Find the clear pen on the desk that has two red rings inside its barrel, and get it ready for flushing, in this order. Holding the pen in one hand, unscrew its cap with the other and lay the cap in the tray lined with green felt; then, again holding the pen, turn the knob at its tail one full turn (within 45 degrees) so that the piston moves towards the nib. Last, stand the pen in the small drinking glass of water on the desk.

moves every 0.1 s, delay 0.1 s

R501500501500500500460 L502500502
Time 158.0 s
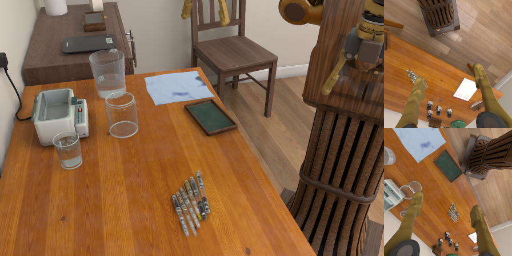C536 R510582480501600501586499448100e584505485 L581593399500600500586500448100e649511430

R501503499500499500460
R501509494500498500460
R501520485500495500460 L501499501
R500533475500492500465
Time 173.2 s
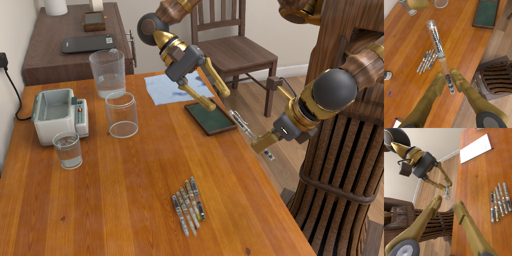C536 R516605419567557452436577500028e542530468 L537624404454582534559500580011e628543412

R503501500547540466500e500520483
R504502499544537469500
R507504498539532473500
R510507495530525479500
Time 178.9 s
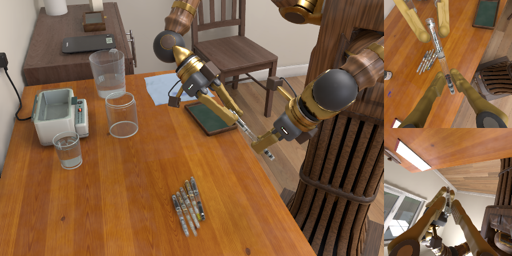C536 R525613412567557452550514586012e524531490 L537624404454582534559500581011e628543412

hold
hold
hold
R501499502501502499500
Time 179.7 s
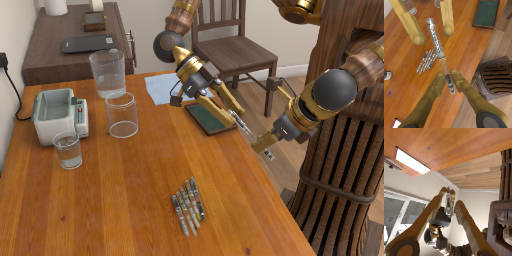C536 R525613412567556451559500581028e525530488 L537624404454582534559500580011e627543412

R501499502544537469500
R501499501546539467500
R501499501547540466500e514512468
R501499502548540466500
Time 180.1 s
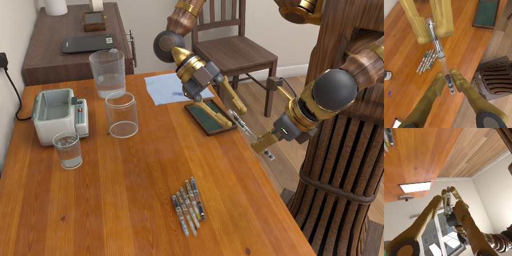C536 R525613412567556451574446539028e530529482 L537624404454582534559500580011e627543412

R501499501548540466500
R501499501548540466500
R501499502548540466500e509516473
R501499502548540466500
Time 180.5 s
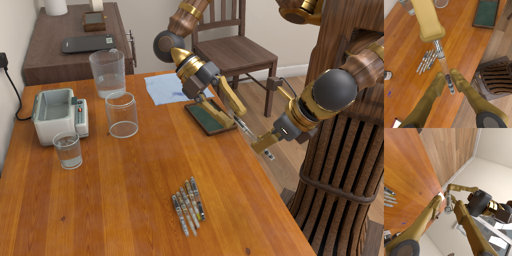C536 R525613412567557452549418471028e535529476 L537624404454582534559500580011e628543412

R501499501548540466500
R502500501548541466500e507518476
R502500501548541466500
R501499502547540467500
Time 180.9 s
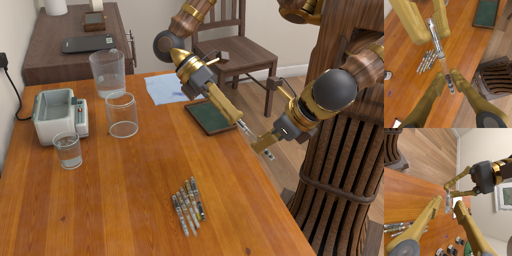C536 R525613412567557452494440421028e539530471 L537624404454582534559500580011e628543412

R501499502542535470500e503518481
R501499502534529475500
R501500502523519483500
hold
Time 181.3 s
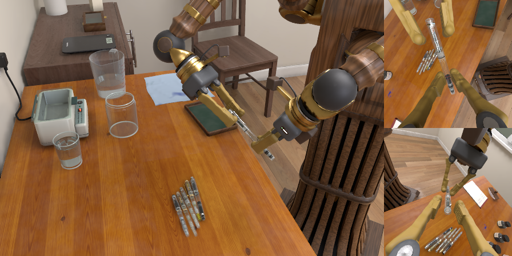C536 R525613412567556452449487415028e543531467 L537624404454582534559500580011e628543412

hold
hold
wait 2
R501499501500500500472
hold
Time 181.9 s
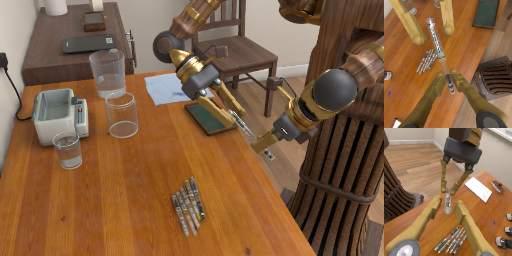C536 R525613412567556452444496417028e543531466 L537624404454582534559500580011e628543412

hold
hold
hold
hold
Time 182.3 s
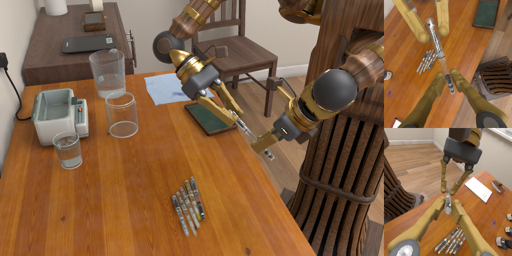C536 R525613412567556452444496417012e543531466 L537624404454582534559500581011e628543412

R501499502495497504500
R501499502487490509500
R501499502478482516500
R500499502468474523500e488511499
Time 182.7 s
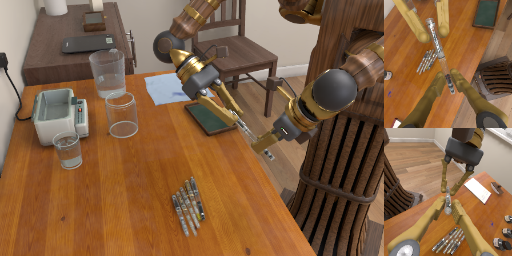C536 R525613412567556452447490416012e543531467 L537624404454582534559500581011e628543412

R500499501462468527500
R500499501458465530500
R500499501457464531500
R500498502456464531500e485510504
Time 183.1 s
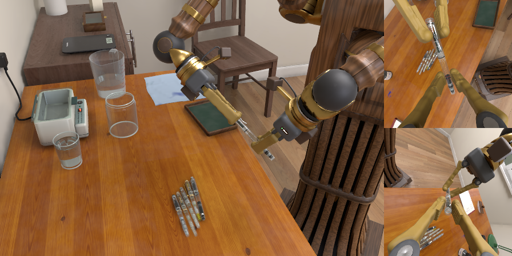C536 R525613412567556452484448416012e540530469 L537624404454582534559500581011e627543412

R501498502456464531500
R501498502456464531500
R501499501456464531500e484512505
R500499502456464531500
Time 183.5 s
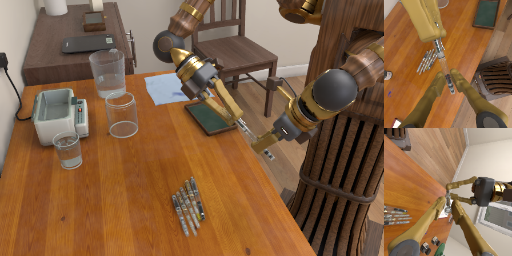C536 R525613412567557452536419454012e537529474 L537624404454582534559500581011e628543412

R500499502456464531500
R500498502456464531500e483513505
R500498502459467529500
R499498502464471526500
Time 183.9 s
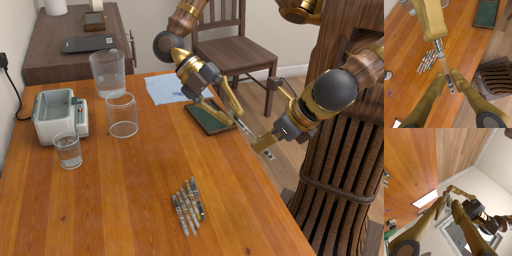C536 R525613413567556452570430515012e533529479 L537624404454582534559500581011e628543412

R499498502474479519500
R500498502484487512500
hold
hold
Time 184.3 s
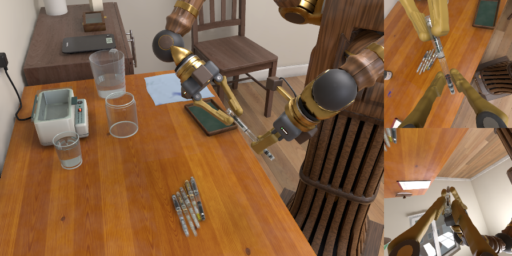C536 R525612413567557452574459554012e529529483 L537624404454582534559500581011e627543412

hold
hold
R498496504
R494493507
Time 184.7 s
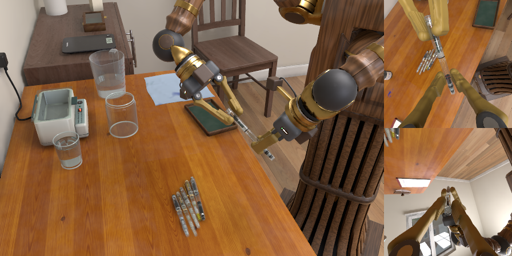C536 R525612413567557452573462556012e529529484 L537624404454582534559500581011e628543412

R487488511
R482483516
R477479519e493509499
R476478522501501499500
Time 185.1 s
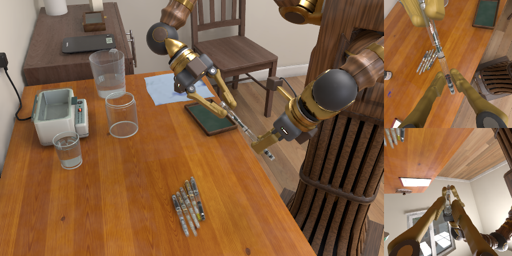C536 R520609416566557451574462556012e529528486 L537624404454582534559500580011e628543412

R478482526505506496500
R482489533510513492500 L502499502500501501500
R489499543517523486500 L501499502497506503500
R496509552524533480500e501494509 L502499502492513506500
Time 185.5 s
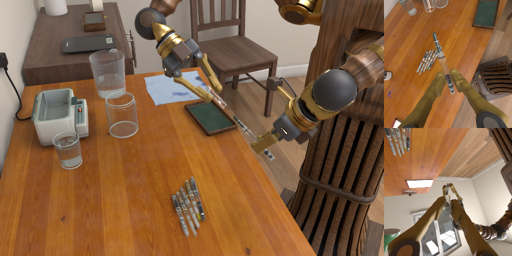C536 R513604424565556449576454547012e528526491 L537624404454582534560500580011e628543412

R501516558529539475500e504493507 L502499501485525511500
R503520562531543472500e504494504 L502499501479537515500
R504521563531545469500e502497503 L502499501475546519500
R504522564530545467500e498501502 L502498501472550521500
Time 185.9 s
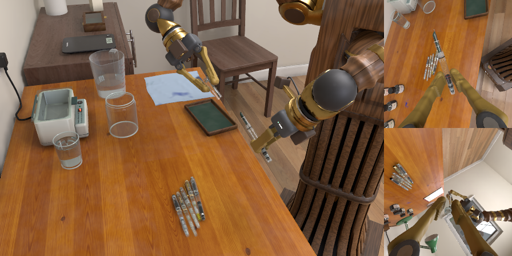C536 R513608442556556440568427496012e530521498 L537624404454582534579520557011e629544411

R504523562527545466500e493506501 L502499502471552522500
R504525560525544465500e488511499 L502499502470553522500
R503530557523543463500e481518499 L502499502470554522500
R502534555522543462500e475525499 L502499501470554522500
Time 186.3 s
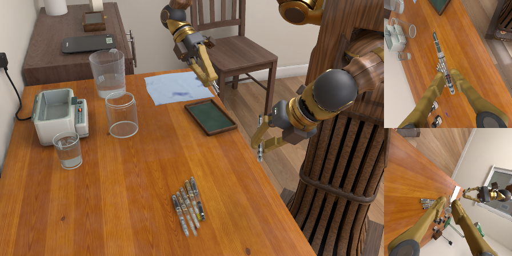C536 R514616462545556430522417448012e530519502 L537624404454582534586550495011e631546406

R502539553520543460500e469533502 L502499501470554522500
R502542553518544459500e466538506 L502499502470554522500
R502543552516544458500e464543511 L501499502470554522500
R502543553515544457500e465546516 L501499502470554522500
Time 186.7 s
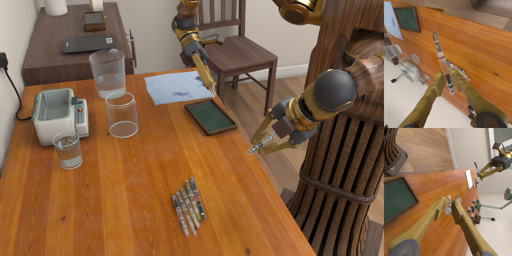C536 R515629478533554422458435437012e522527505 L537624404455582534550555433011e633549402

R502543552513543456500e467549522 L501499501470554522500
R502544550511542456500e470551527 L502499502470553522500
R502543542508536461500e475550528 L502498502471552522500
R503543532505529469500e481546527 L502499502472550521500
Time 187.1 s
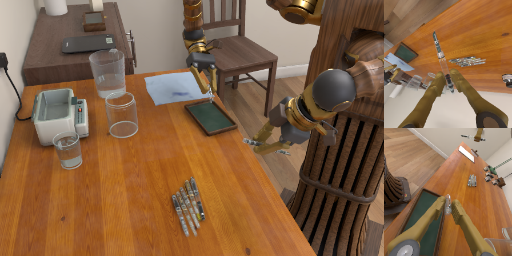C536 R515643494520551416410476464012e510543514 L537624404455583534488532406011e635553399

R503540517503519480500 L502499501477541517500
R503537506502511489500 L502499501483530512500
R502530499 L502498502490518507500
R501523498
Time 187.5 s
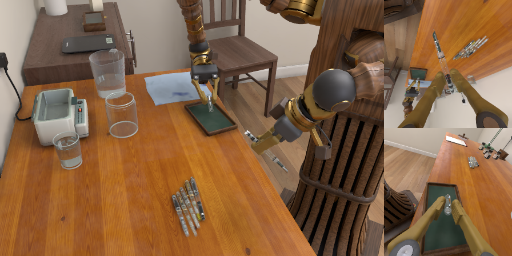C536 R516656499514549414401499483012e505557524 L537624403455583534445504417011e636556396

R501515499
R501509500 L502499502499501501500
R501505501
hold
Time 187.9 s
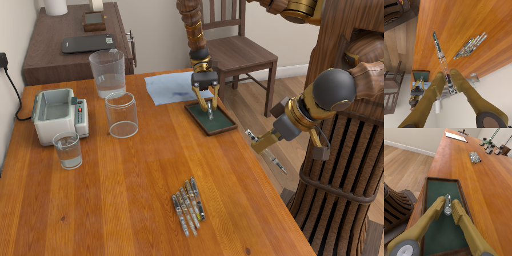C536 R516661499513550414401500484012e504562528 L537624404455583534441501420011e636557396

hold
hold
R501500501500500500512
hold
hold
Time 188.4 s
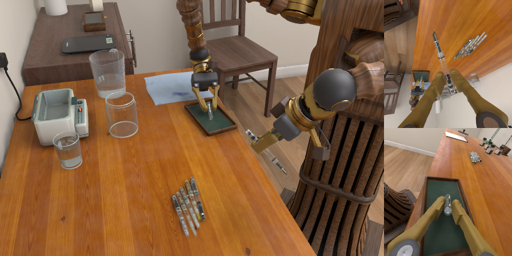C536 R516661499514550414401500484017e504562528 L537624404455583534440500420011e637557396

hold
R500497502
R500493504
R499484506
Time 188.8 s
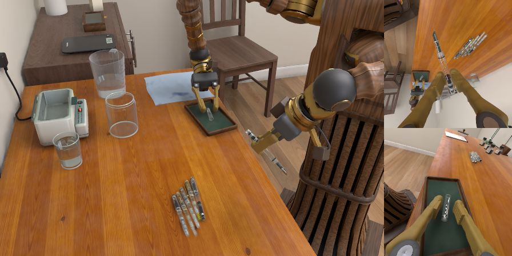C536 R516661499513550414401500484024e504562528 L537624404455583534441501420011e637557396

R499474507501500499500
R499464502502499496500
R498456492503499493500
R497449478504498489500
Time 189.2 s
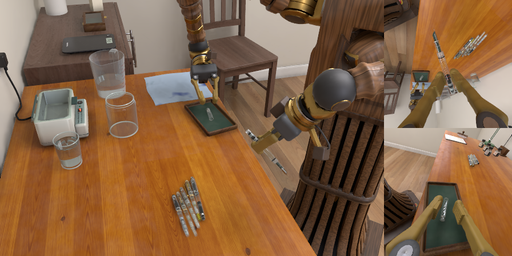C536 R515653500515551415401502484024e505557524 L537624404455583534441501420011e637557396

R497445466506498486500e526450437
R498444457508497483500e534451432
R499446452509497482500e540455433
R501451448509498482500e543463438
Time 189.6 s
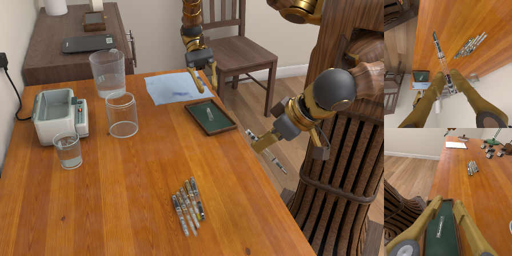C536 R514636489525554419403519483024e512541507 L537624404455583534441501420011e636557396

R503459444509498483500e542472442
R506467439510498484500e541481445
R509475434510498484500e539490447
R511479431511498484500e537497449
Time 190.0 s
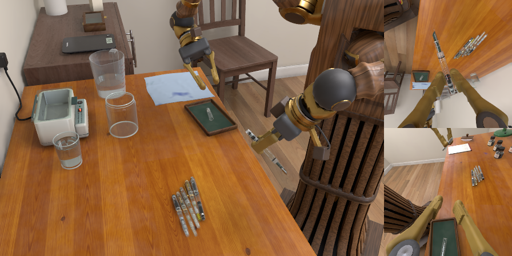C536 R514623470537556426409539484024e525529490 L537624404455583534441500420011e637557396

R512481429511498484500e535503452
R513482428512498484500e532508455
R513483427513499484500e528513459
R513483427513499484500e523517462
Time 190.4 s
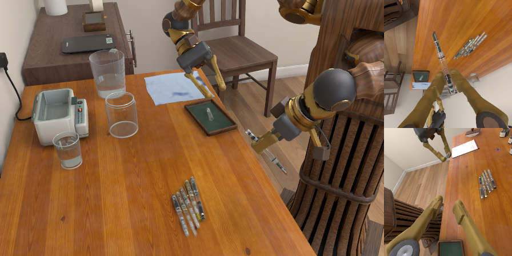C536 R517617447550558435418556488024e538527476 L537624404455583534441500420011e637557396

R513483427513499485500e518521465
R515486431513499486500e512525468
R518491438512499487500e508528471
R520499449511499489500
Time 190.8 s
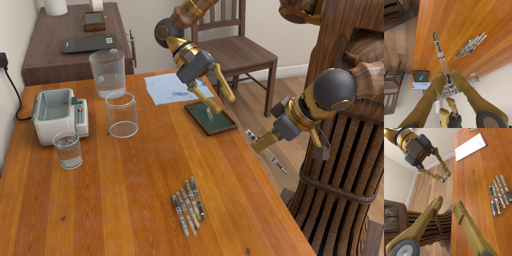C536 R521612424560558445429571496024e546530465 L537624404455583534441500420011e637556396

R522507462508499492500
R521511474505500495500
R518513483
R516511489
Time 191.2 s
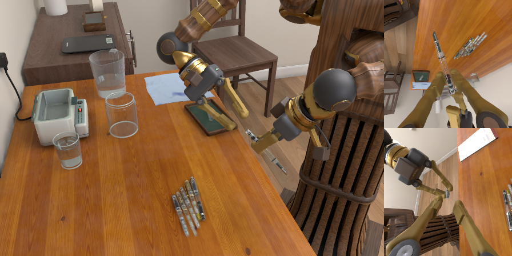C536 R527614411566557452436577503024e550535459 L537624404455583534441501420011e637557396

R514510492
R512509494500500500500
R509506495
R506504498
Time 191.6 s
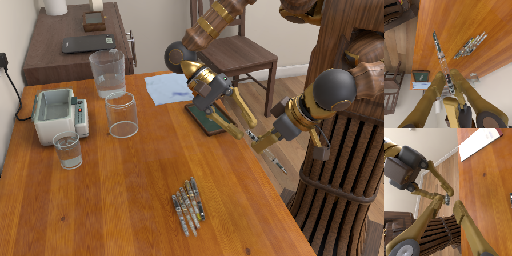C536 R532618408566557451436577503024e551536457 L537624404455583534441501420011e637557396

hold
hold
hold
hold
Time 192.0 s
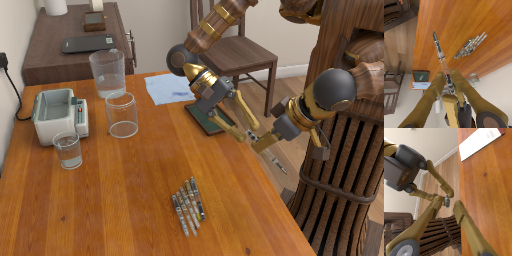C536 R532619407566557451436577503024e552537456 L537624404455583534441501420011e637557396

R501499501500500500476
hold
hold
hold
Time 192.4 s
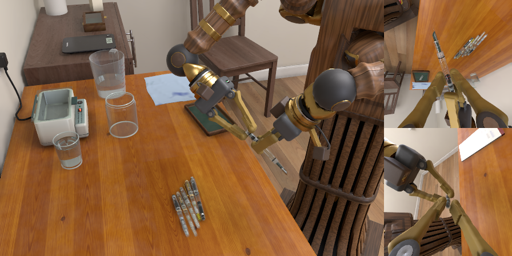C536 R533619407567557452436577503009e552537456 L537624404455583534441501420011e637557396

hold
hold
R501499502495496504500e494514494
R501499502487489509500
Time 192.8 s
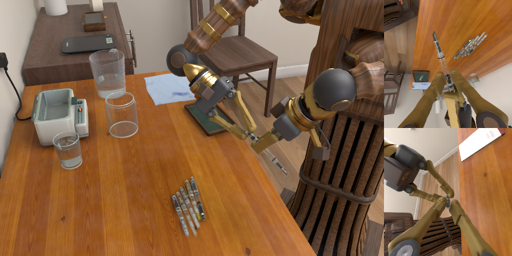C536 R533619407567557452436577503008e552537456 L537624404455583534441501420011e636557396

R501499502476480517500
R501499502466471524500e490511498
R501499502459465529500
R501499502456462532500
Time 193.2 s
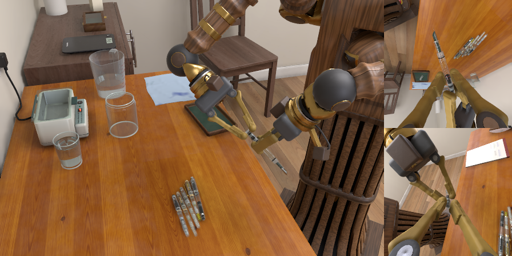C536 R533619407567557451426559468008e552536457 L537624404455582534441501420011e637557396

R501499501454461533500e488510499
R501499501454461533500
R501499502453461533500e489510499
R501499502453461534500
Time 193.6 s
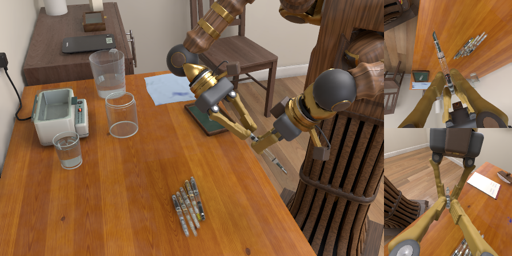C536 R533619407567556452439504421008e550535458 L537624404455582534441501419011e637557396

R501499502453460534500
R501499501454460534500e487510500
R500499501454460534500
R500499501453461533500e487511500
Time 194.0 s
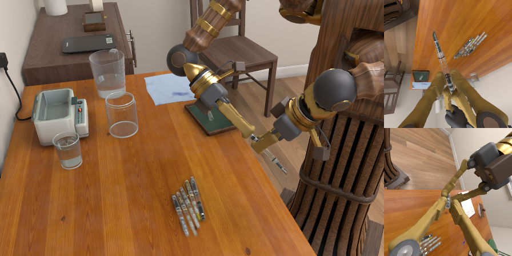C536 R533619407567557452487445417008e548534461 L537624404455582534441501419011e637557396

R500499502453461533500
R501499502453461533500
R501499501453461534500e487510501
R501499501453461534500
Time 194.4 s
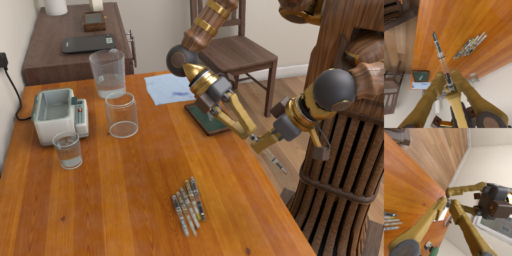C536 R533619407567556452541418461008e545533463 L537624404455582534441501419011e637557396

R501499501453461534500
R500499501454461534500e486511502
R500499501453461534500
R501499501453461534500
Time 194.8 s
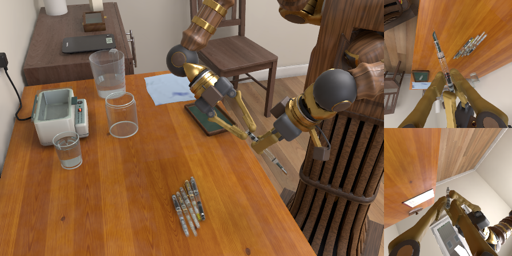C536 R533619407567557452573437527008e542532466 L537624404454582534441500419011e637557396

R501499501453461534500e485511503
R501499502453461534500
R501499502453461534500
R501499501453461534500e483513504
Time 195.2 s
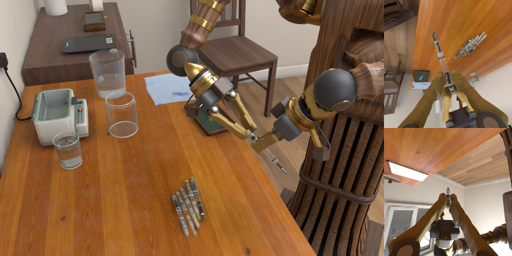C536 R533619407567557452562493578008e538531470 L537624404455582534441500420011e637557396

R501499501456463531500e478514508
R502500502462467527500e460520526
R502500502466471524500e442532546 L501499502
R501499503467472523500e433549557
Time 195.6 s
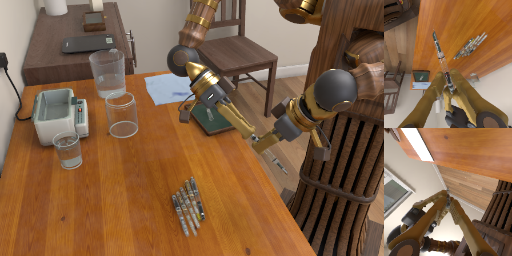C536 R533619407567557452521547586008e532531477 L538624404455582534440501420011e637557396

R501498502464471524500e435566557
R501497501463470525500e445577549
R499497500466474523500e459577535
R498497501471478519500e472573522
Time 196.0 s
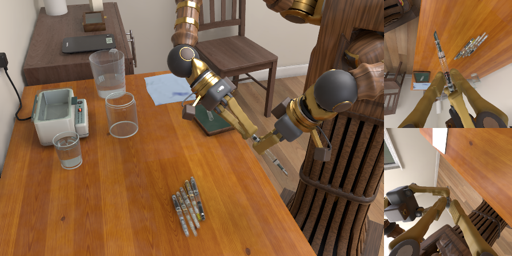C536 R533619407567558453478576561008e511546499 L538625403455583534440500420011e637557395

R499499502475481516500e482566512
R500500502477483515500e488566505
R501500502480484513500e492566500
R501500502483486511500e497564495 Le490515502
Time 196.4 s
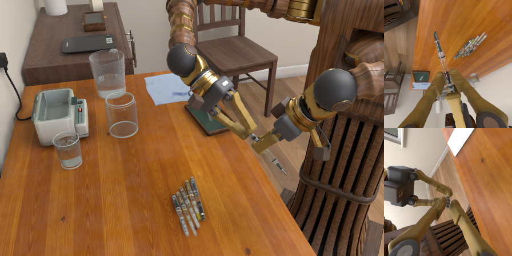C536 R533619407566557452451582530008e503566510 L538624403455583534440500420011e637557396

R502500502485488510500e501563491
R502501502486489509500e505563487
R501502502489491507500e508557485
hold
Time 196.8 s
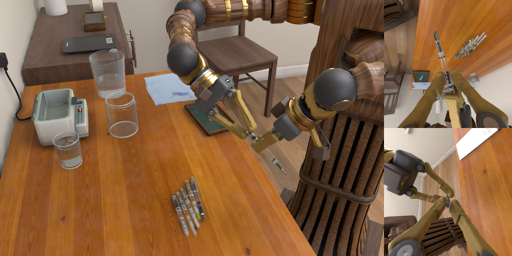C536 R533618407566557452438578508008e502585512 L537624403455583534440500420011e637557396

R501502502497498501500
hold
hold
hold
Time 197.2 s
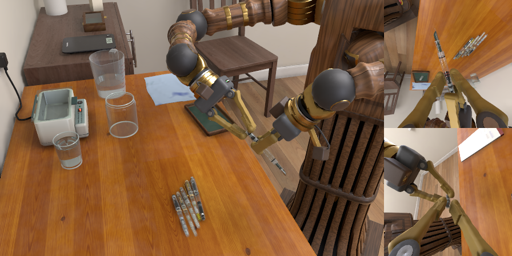C536 R532618407566557451436577503008e503593512 L537624404455583534441500420011e636557396

L502498502500500501529
hold
hold
L502499501500500500500
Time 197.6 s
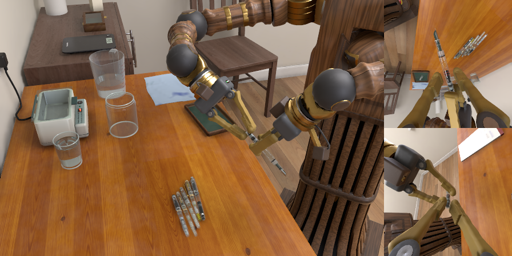C536 R532619407566557451436577503008e503593512 L537624404455583534441500420034e636557396

hold
hold
L502499502
L504495501
